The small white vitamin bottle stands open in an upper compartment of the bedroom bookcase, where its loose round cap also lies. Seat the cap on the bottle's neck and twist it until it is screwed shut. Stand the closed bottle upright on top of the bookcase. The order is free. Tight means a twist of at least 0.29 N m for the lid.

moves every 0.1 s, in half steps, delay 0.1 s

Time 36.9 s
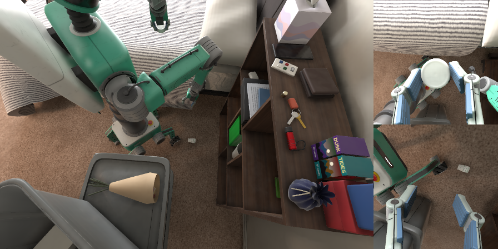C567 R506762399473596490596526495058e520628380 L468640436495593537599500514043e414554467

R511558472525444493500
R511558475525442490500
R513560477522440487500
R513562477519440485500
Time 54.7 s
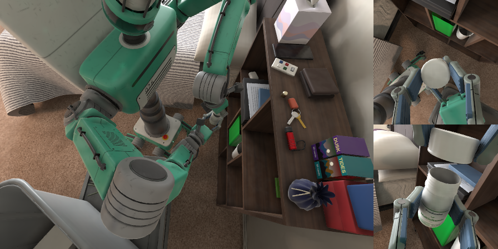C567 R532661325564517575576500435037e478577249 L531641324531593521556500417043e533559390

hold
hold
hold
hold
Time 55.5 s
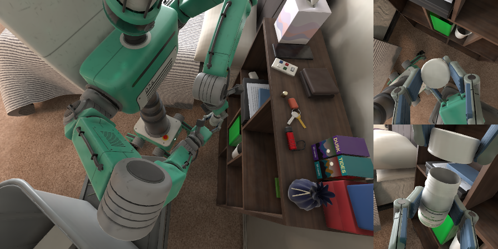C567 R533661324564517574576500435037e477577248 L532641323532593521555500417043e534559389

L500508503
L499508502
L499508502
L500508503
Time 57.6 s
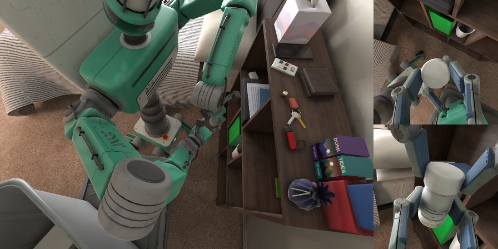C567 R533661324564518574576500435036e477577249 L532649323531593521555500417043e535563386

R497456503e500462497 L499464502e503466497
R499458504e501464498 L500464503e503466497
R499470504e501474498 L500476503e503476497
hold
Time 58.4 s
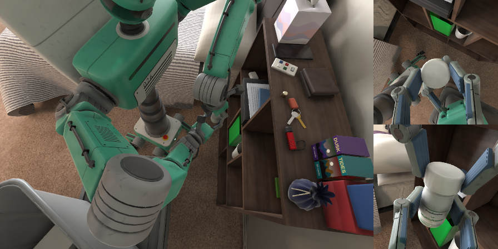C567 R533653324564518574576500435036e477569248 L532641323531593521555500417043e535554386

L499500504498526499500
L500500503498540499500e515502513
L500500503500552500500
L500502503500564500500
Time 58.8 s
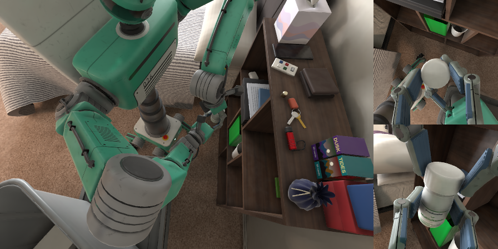C567 R533652324565517574576499435036e477569249 L532640323535592515540500408043e537553388

L499500504498574499500e531504535
R497494503 L499500504500578500500
L500500506500578500500e541514544
L502500504500578500500
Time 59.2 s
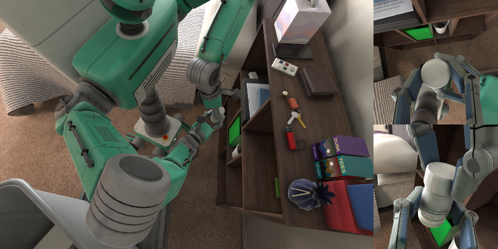C567 R533652324564518574576500435036e477568249 L532641323538592495488500401043e542553395

L500502503500578500500e547524547
L499500504501580498500
L499500504501580498500e550536549
L502500504500578500500
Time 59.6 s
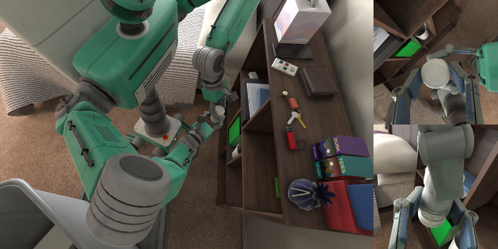C567 R533652324564518574576500435036e477568248 L532641323529592475435500424043e551557406

L502500504500578500500
L502500504501578498500e544550541
L500500503500578497500
L500500503500578497500e539560529
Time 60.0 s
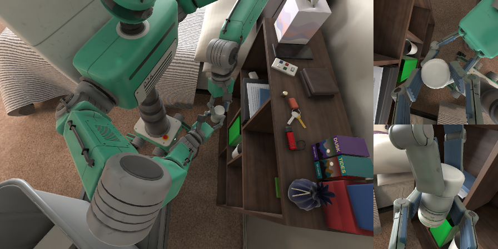C567 R533652324565517574576500434036e477568248 L532641323510592463404500473043e561566417

L502498504500578497500
L502498504500578497500e530562511
L502498501500580497500
R497498500 L502500501500578497500e519558487
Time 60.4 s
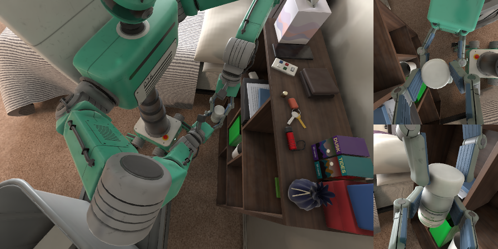C567 R533652324565517574575499434036e477568249 L532640324488592463405500531043e569578422

L502498501500578497500
L502498501498578496500
L500498500498578496500e505542461
L500498500498578499500
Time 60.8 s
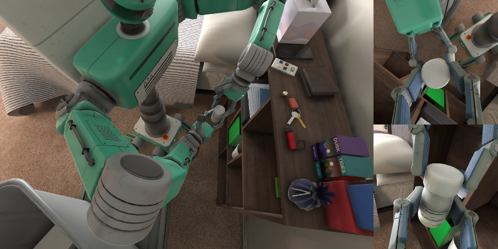C567 R533652324565518574575499434036e477568249 L533641324470592477439500579043e571589418

L500498500498578499500
L498498499498578499500e491524447
L497498500500576497500
L499498502498566499500
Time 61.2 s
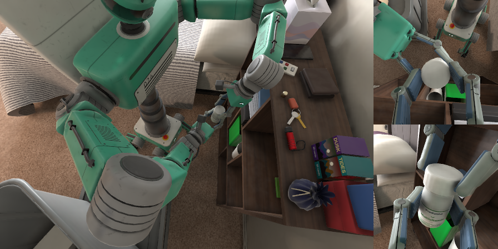C567 R533652324565517574575500434036e477568248 L533641323462592497494501600043e571595408

L499498502500554500500e487514457
L499498502500540500500
R497498503498500499515 L499496502500528500500
L500496503500514500500
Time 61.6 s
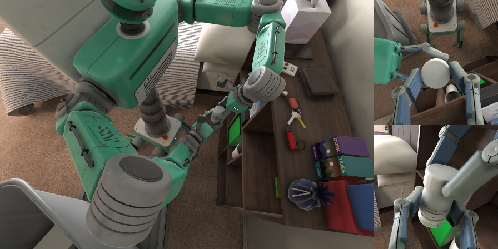C567 R533652324565517574575500434036e477569248 L533641323464593513535501593043e568597399

hold
hold
R500496503
hold
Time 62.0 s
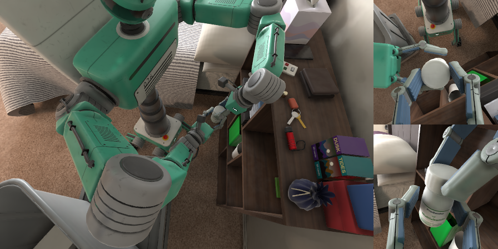C567 R532652324565517574575500434052e477568248 L533641323465593515541501591043e568597398

R502496504
R511498515504500495500
R520498528509500492500
R528500535514500491500
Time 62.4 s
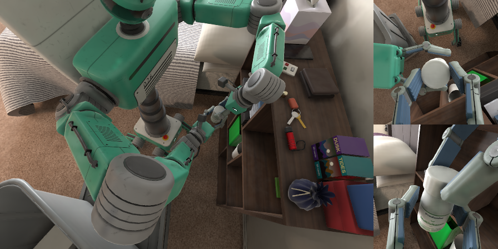C567 R534652326565514575576499434052e478570249 L533641323465593515541501591043e568597398

R528498535513500488500
R522498527508500491500
R511498518505500494460
R502496510503500497460
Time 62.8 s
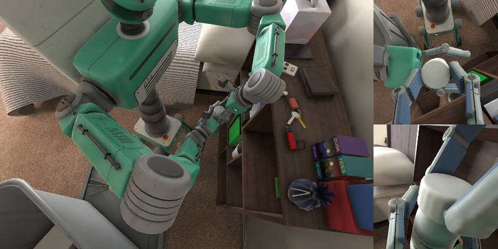C567 R540652332565504576576500435052e485578250 L533641323465593515541501591043e568597398

R499496504501500498460
R500498503500500500500
R500498503500500500464
hold
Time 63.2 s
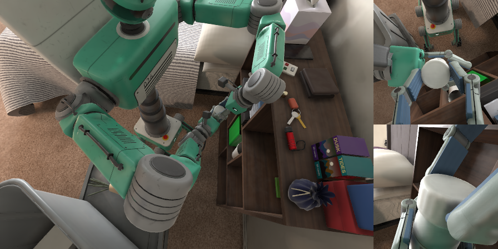C567 R540652332565502576576500435012e486579251 L533641323465593515541501591043e568597398

hold
hold
hold
hold
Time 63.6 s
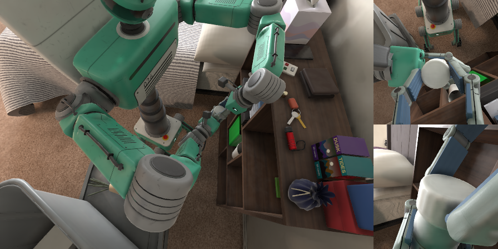C567 R540652333565502576576500435000e486579251 L533641323465592515541501591043e568597398

L499498502498504499500
L499498502500514497500
L499498502500526497500
L499498502500540500500e486488474
L499496502500550500500e478468470
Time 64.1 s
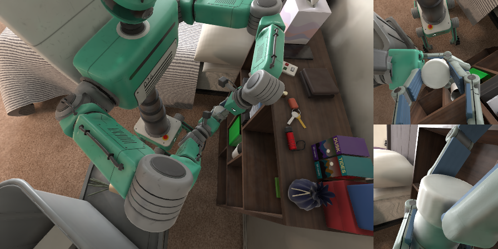C567 R540652332565502576576500435000e486579251 L533641323467593518550501586043e567597396

L499496502498554499500e474456472
L496498502500552497500e473458471
L497496503501548498500e474468472
L497496500500544500500e476472476
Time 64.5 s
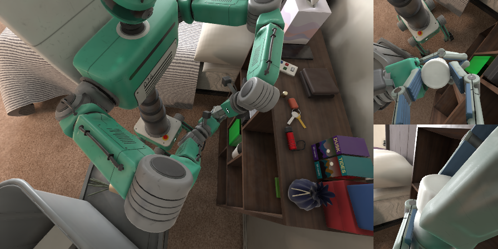C567 R540652332566502575575500434000e486580250 L533641323477593529579500562043e562588390

R499498504 L499498502500538500500
L499496502498532499500
L499496502498526499500
L499496502499518502500
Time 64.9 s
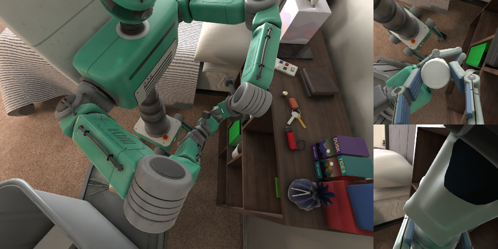C567 R540652332567502575575500433000e486580250 L533641323486593535592500539043e558584387

L497496503499512502500
hold
hold
R499498504500496500540
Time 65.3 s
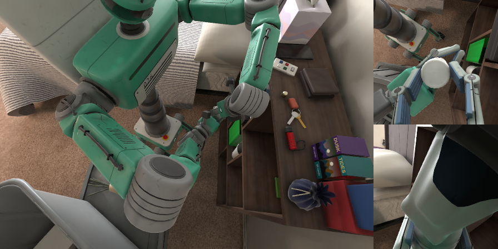C567 R540652332567502575575500433000e486579251 L532641323488593535595500532043e558584386

R499498504500496500540
R499498504500496500540
R499496504500496500540
R499496504500496500540
R500498503500498500540
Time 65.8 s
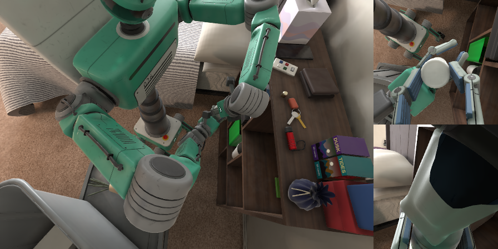C567 R540652332566502575575500434030e486579251 L532641323488593535595500531043e558584386

R500498503500500500523
hold
R497498500 L500494503
R489500491 L499474502
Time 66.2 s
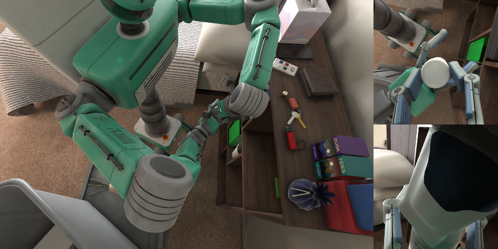C567 R540652332566502576576500434066e486579251 L532641323488593535595500530043e558584386

R480504483 L497450503500498500500
R477504480 L502430504500490500500e481448507
R479506479 L508420507500478500500e481442515
R479504481 L515426510500460500500
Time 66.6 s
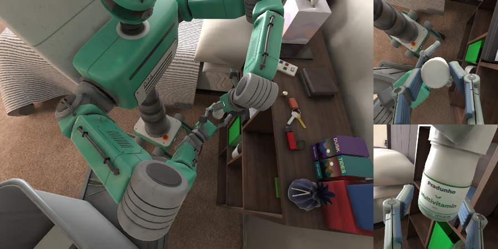C567 R537654328566502575575500434066e484580248 L533629323487593535593500536043e555578387

R482504484 L522442514500444500500
R491500492 L526450515502436501500
L526448515500434500500
L524450516500436500500
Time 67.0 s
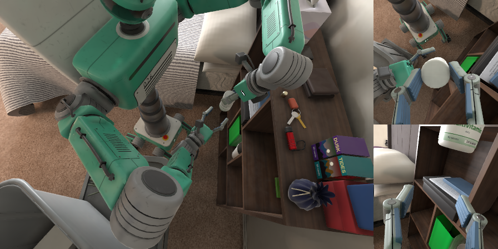C567 R534655325566502575575500434066e481580245 L538617325473593526570500571043e555569395

L522450514500436500500e507482541
L523450513500436500500e506484542
L525450514500438500500
L523450513500438500500
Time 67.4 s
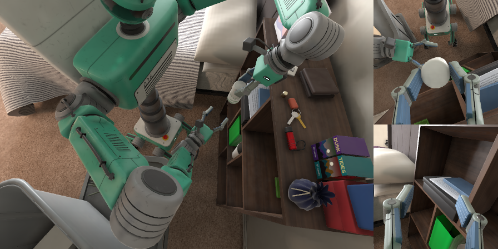C567 R534655325566502575576500434066e481580245 L543606327464593510528500596043e556564405

L523450513500436500500
L525450514500436500500
L525452514500436500500
L528456514500436500500
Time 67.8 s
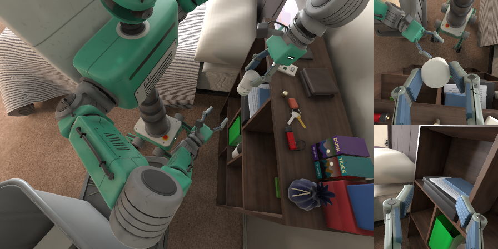C567 R534655325566502576576500434066e481580245 L549596329463593493479500598043e555557416

L533460513500436500500
L539468513500438500500e490482536
R499498502 L543476514498438499500e491486535
L549486514501436498500e489486530
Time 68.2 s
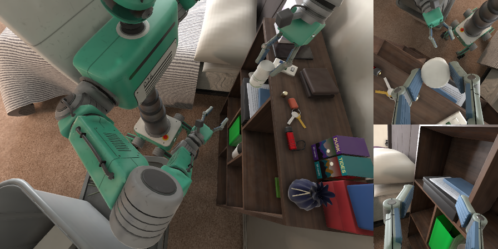C567 R534655325566502576576500434066e481580245 L557589332471593476436499577043e551551425

L553492515501436498500
L558496513500436500500
L559498515498436499500
L559498515500436497500
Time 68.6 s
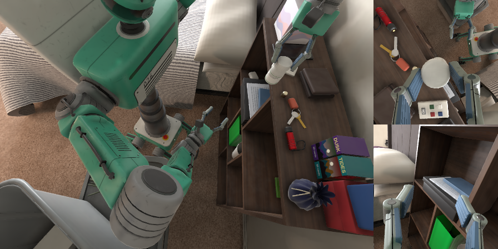C567 R534655325566502575576500434066e481580245 L570588335485593465407499537043e548547432

L558498513501436498500e486488501
L558500513500436500500e493494496
L556502512500440500500e491492492
L543512511500454500500
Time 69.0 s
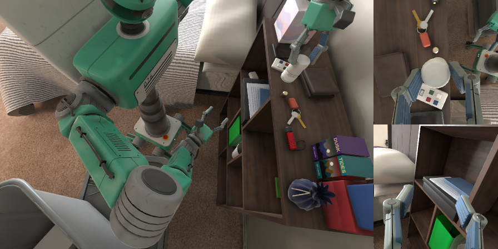C567 R534655325566502575576500434066e481580245 L584588337503593463401499489043e545544434

L527526508501468498500
L512532505501482498500
L502530501
L497516500
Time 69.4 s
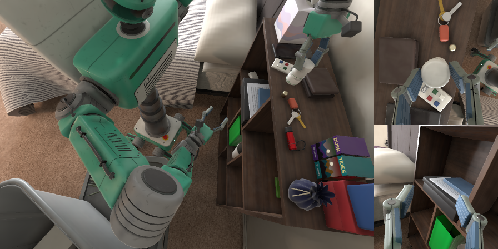C567 R534655325566502575576500434066e481580245 L589595339511593465405500469043e543543433

L496502502
hold
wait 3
L497498500
hold
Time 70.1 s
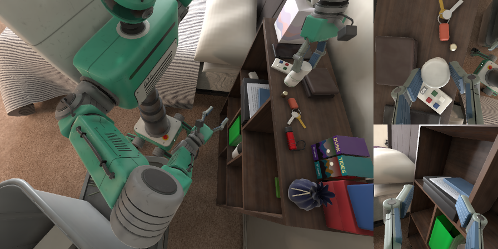C567 R534655325566502575576500434066e481580245 L589596339511593465405500469043e543543433

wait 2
L497498500
L497504500
L497508500
L496508502
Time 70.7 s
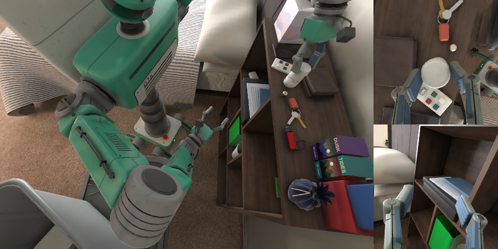C567 R534655325566502575576500434066e481580245 L589597338511593465405500469043e543543433

L497506503
L499506502
L499508502
L497508500
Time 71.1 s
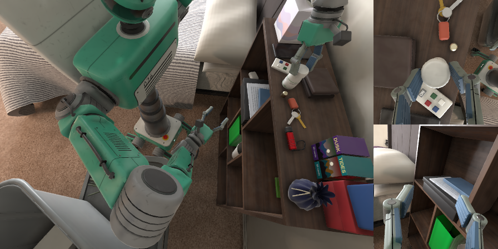C567 R534655325566502575576500434066e481580245 L589600338511593465405500469043e544543433

L496508502500500500529
L499498502
hold
hold
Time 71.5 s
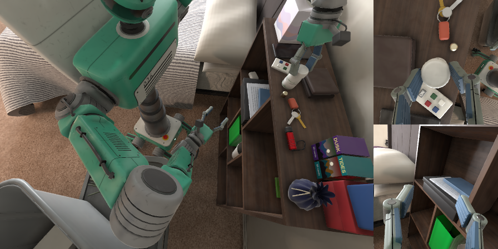C567 R534655325566502575576500434066e481580245 L589600338511593465405500469043e544543433

L496496502
hold
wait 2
L499494502
L496482502
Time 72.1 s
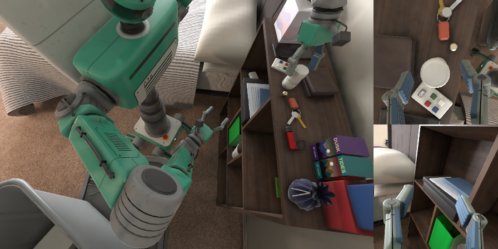C567 R534655325566502575576500434066e481580245 L589600338511593465405500469072e544543433

L490468502
L479452503
L463444505
L441444507
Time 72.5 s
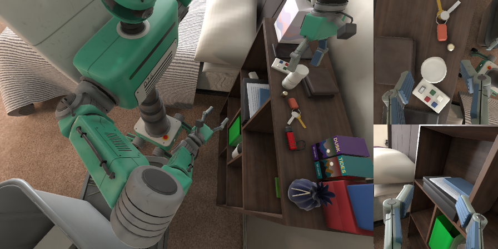C567 R534655325566502575576500434066e481580245 L587594339511593465405499469072e542542434

L421450508
L409462510
L406472510e463478524
L417482510
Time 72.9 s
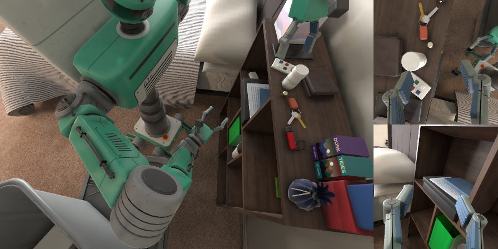C567 R534655325565502576576500434066e481580245 L572584340511593465405500469072e532535438

L437490508
L463494505
hold
hold
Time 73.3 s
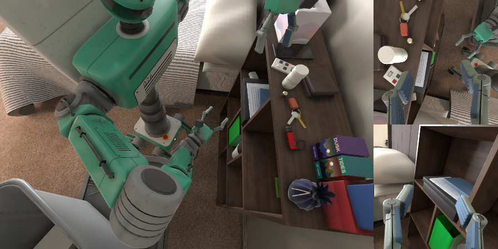C567 R534655325566502576576500434066e481580245 L558581342512593465405500469072e526532442

hold
hold
hold
hold
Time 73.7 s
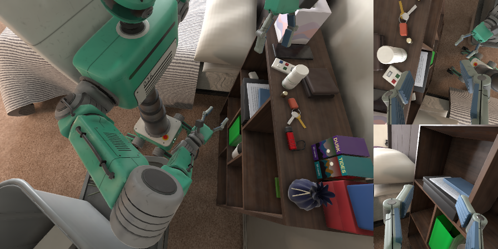C567 R534655325566502575576500434066e481580245 L558581342511593465405500469072e526532442

hold
hold
hold
hold
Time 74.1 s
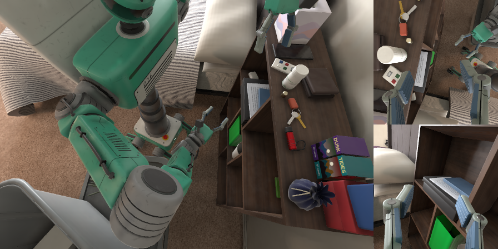C567 R534655325566502575576500434066e481580245 L558581342511593465405500469072e526532442

hold
hold
hold
hold
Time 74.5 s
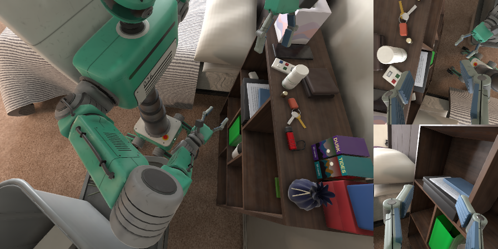C567 R534655325566502575576500434066e481580245 L558581342511593465405500469072e526532442

done
